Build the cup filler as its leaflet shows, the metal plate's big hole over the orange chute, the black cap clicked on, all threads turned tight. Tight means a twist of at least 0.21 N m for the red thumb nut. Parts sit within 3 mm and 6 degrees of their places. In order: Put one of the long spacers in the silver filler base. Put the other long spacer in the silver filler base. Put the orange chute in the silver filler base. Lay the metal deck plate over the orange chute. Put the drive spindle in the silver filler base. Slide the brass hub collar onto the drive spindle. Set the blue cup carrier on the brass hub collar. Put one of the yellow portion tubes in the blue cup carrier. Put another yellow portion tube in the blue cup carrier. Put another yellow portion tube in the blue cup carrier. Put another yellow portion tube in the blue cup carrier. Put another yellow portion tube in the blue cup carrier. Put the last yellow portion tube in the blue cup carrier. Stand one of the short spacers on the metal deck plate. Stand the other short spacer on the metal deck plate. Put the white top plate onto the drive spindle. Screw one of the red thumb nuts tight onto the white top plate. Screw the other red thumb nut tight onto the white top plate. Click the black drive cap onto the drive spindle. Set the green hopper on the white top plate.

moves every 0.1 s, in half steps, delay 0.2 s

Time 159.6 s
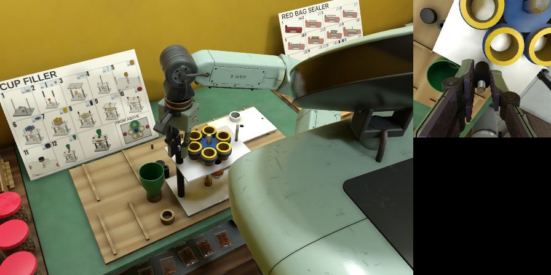C542 R486665421498600501586503449017e573629439

hold
hold
hold
hold
hold
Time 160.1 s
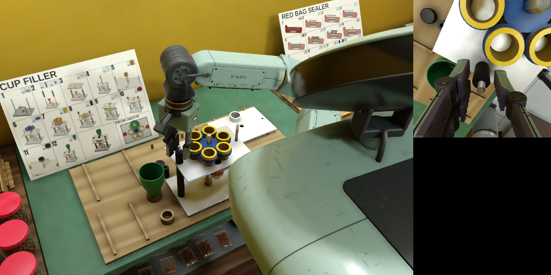C542 R486665421498600501586503449028e573629439

R500496500
R500478500
R498454501500502500500
R495428505501516498500
R493412512505534496507
R483422528507552494500
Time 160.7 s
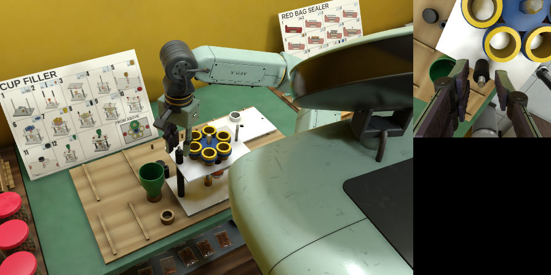C542 R486661421498600501586503449030e572627438

R473446545506562492500
R466484557504568493500
R467514559506570492500e456482498
R469538554506572490500e452508513
R473554545504574491500
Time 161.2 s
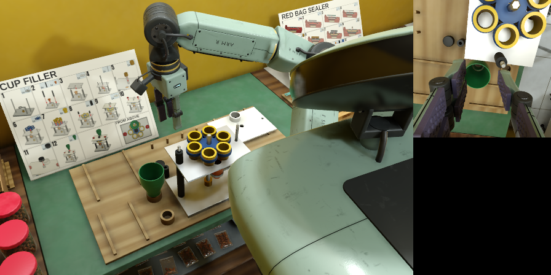C542 R481645430505600504554501416037e564611432

R479564535502572491500
R485568527501572489500
R489570520499570490500e476528517
R492576515497572490500e482546526
R494578510496572493500e490546524
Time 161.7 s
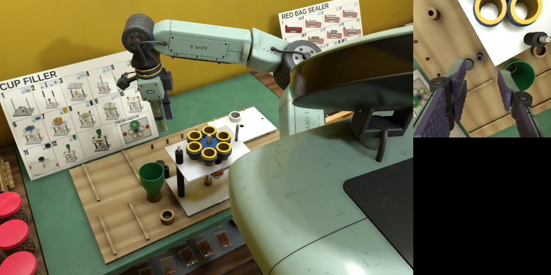C542 R475658441516599500493501400037e554612434

R495582505496570493500e496534516
R496588501494568493500
R498590501495562495500
R500580500495544497500
R499558498498522499500
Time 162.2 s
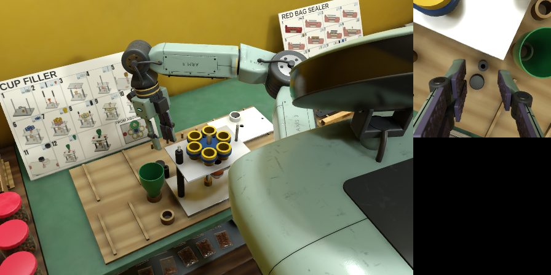C542 R473679443519597484435500424037e550622439

R499532498
hold
hold
hold
hold
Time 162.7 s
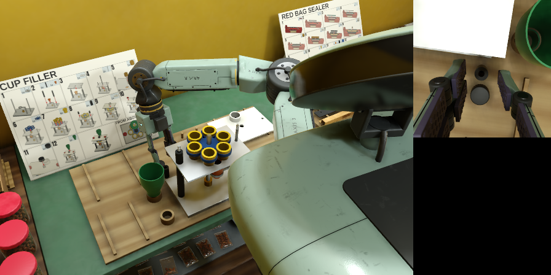C542 R473692443517596478420500440037e551628441

R501512502
R502524501
R502532501
R500532500
R499534498
R500532500
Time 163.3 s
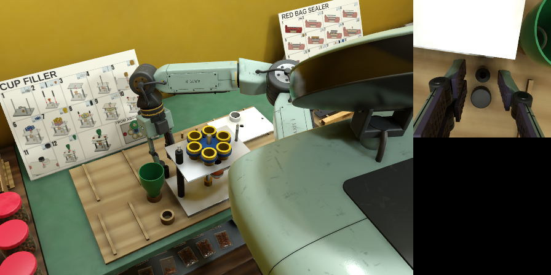C542 R473696443517596478420500440037e552629442

R500522500
R500510500
hold
hold
R500500500500500500464
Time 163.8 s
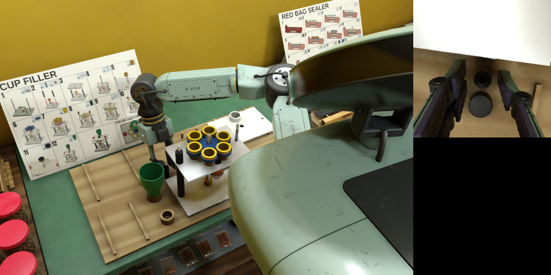C542 R473702443517596478420500440037e551632443

hold
hold
hold
hold
hold
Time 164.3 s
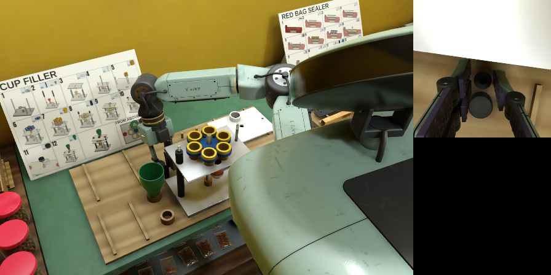C542 R473703443517596478420500440021e552633443

hold
hold
hold
hold
R500478500
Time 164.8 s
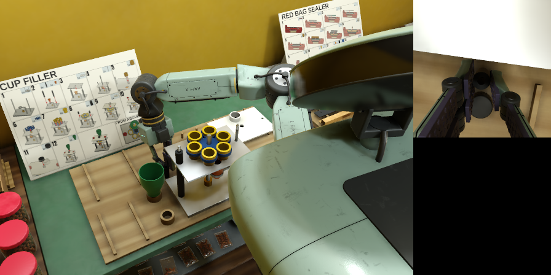C542 R473703443517596478420500440018e552633443

R500452500500498500500
R501424502501486502500
R504412501500472500500
R506402500499454498500
R510396499499440498500
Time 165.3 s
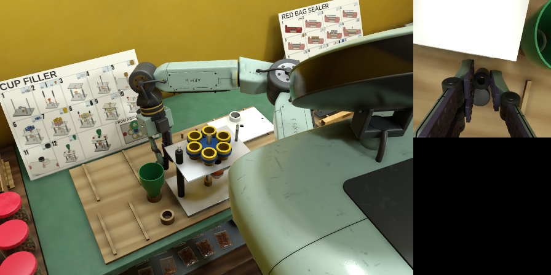C542 R473691443517596479425500434018e552628442

R513392501500430500500
R519392501500426500500
R527396501499428498500
R535398500499430498500
R550408501499440498500e535448468
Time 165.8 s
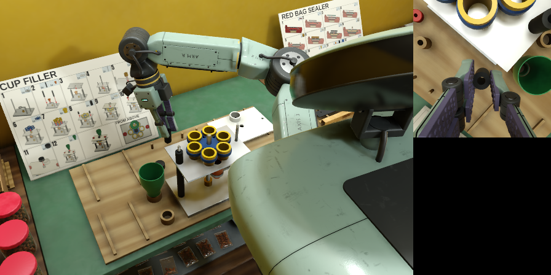C542 R477664443525596492472500404018e550618438

R565420501501452498500e555438458
R583446500499474498500e576454460
R597472498e591478468
R606498500e598500473
R603514498499500498500
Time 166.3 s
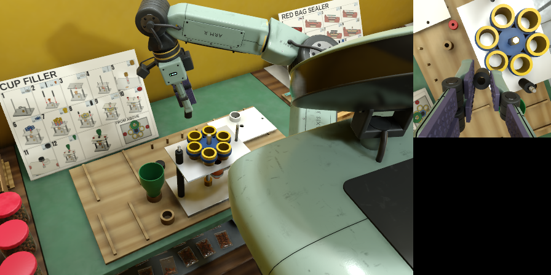C542 R494644443527596504513500401018e562606429

R599520497
R593520499
R572520498
R549518499
R523510500
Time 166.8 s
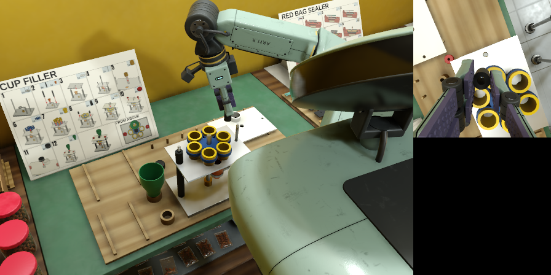C542 R519648443527596504513500401018e586609423

R509504502
hold
R500500500
hold
R501500498504500501500
R501500496509500502500
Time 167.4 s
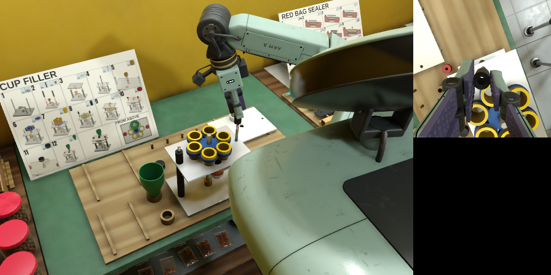C542 R524649443528596503513500401018e592611421

R501500496509500502500
hold
hold
hold
R498502501
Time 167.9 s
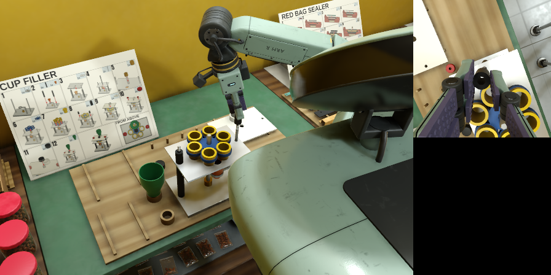C542 R524649442527596508513505401018e594611420

R498506501
R500510500
R500512500
R500512500
R500512500
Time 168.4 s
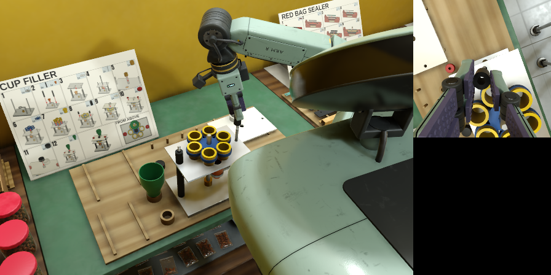C542 R524650442527596508513505401018e594611420

R500508500
hold
R500500500
hold
R500502500
R500514500
R500528500
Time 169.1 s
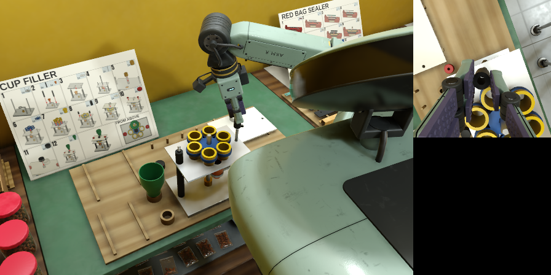C542 R524653442527596508513505401018e594612420

R500542500
R500550500
R500544500
R500534500
R500520500
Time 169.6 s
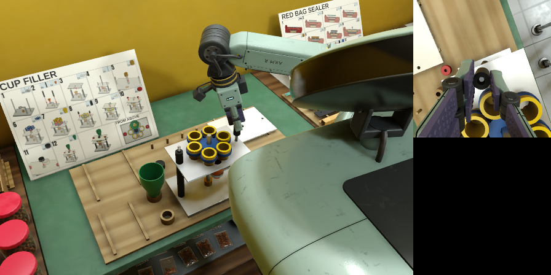C542 R524661442527596508513505401018e595615422

hold
hold
R500500500500500500511
hold
hold
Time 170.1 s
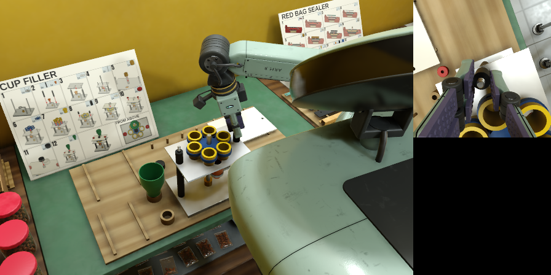C542 R524665442527596508513505401018e596617422

hold
R500496500
R500478500
R500458500
R501436502500504500500
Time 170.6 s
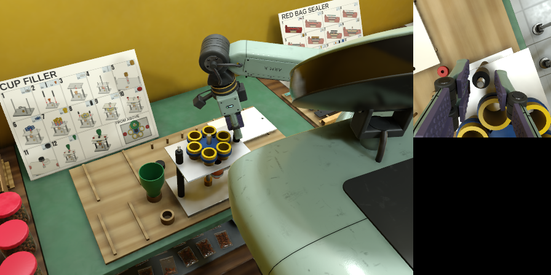C542 R524665442527596508513505401029e596617422

R500428506499508502529
R503440524499514502500
R505466546499522504500
R508500573500532506500
R508528589499540511500
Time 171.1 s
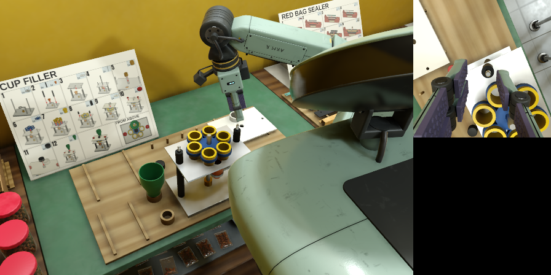C542 R524650446525597505505504400037e594612420

R509548593499548513500
R509558593503552512500
R509564591505554511500
R509568591506556513500
R508570589508556512500
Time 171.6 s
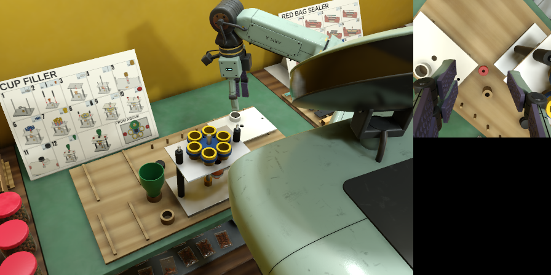C542 R526659468517599496466502406058e592616425

R508570589508556512500
R508568587510552512500
R508570587509548510500
R509568585510542507500
R508564581510536506500
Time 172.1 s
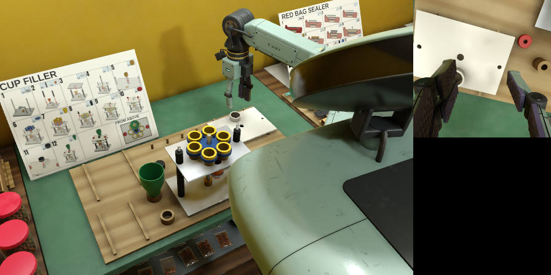C542 R528676491504600496425500433058e590626431

R506554565507522504500
R503542547504510501500
R503524524
R500510508
hold
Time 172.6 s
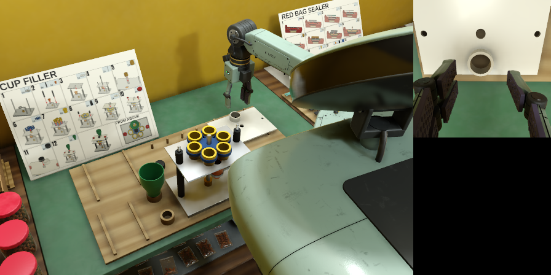C542 R529690508500600499413500451058e585635436

hold
R501512502
R501524502500498500500
R501534502
R500534500
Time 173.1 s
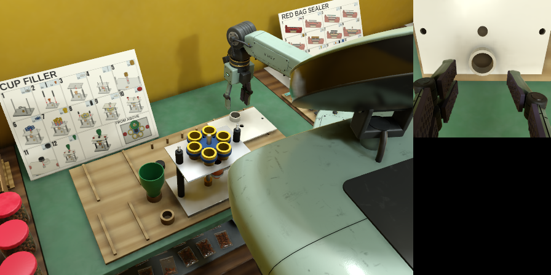C542 R529691508500600500413501451058e584636437

R500536500
R500538500
R500538500
R500536500
R500524500
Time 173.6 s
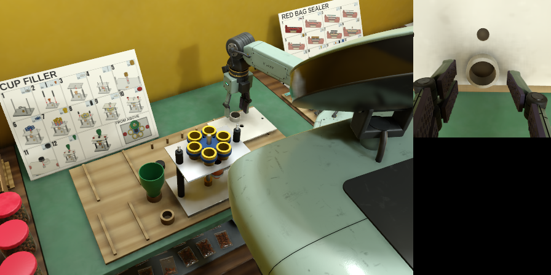C542 R529701508500600500413500450058e585640437

R500512500
hold
hold
R500498500500500500460
R500500500500500500460
R500500500500500500460
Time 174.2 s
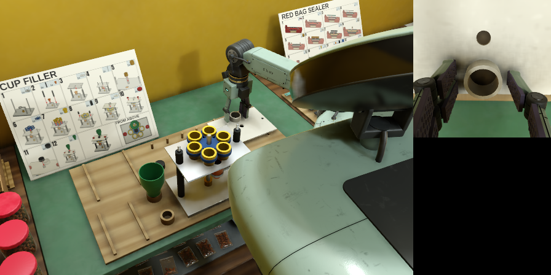C542 R530706508500600500413500450058e586643438

R500500500500500500460
R500500500500500500460
R500500500500500500490
R500500500500500500490
R500500500500500500490
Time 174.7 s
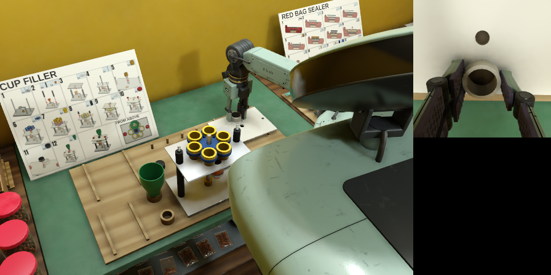C542 R530706508500600500413500450040e586643438

hold
hold
hold
hold
R500478500
R499452498
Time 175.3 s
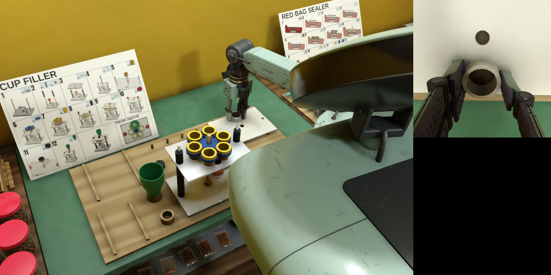C542 R530706508500600500413500450039e586643438

R497420497
R495404491
R492394486
R492394477
R485394467
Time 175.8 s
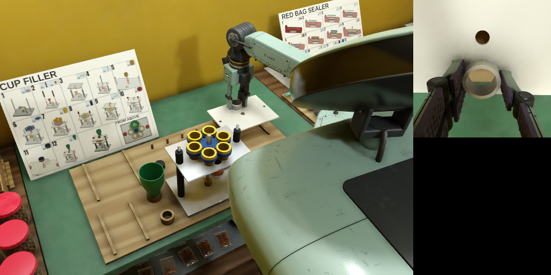C542 R529689507500600501413500450039e585636437

R479402456
R474410445
R469414434
R466428424498498501500
R462440417
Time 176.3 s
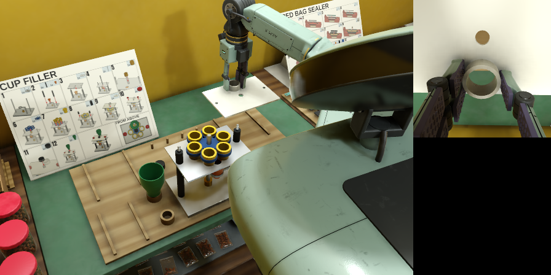C542 R524663496500600501413501450039e584622432

R458452410
R457464404e509490489
R456472402e509498495
R454478401e504492493
R454484401e498486492
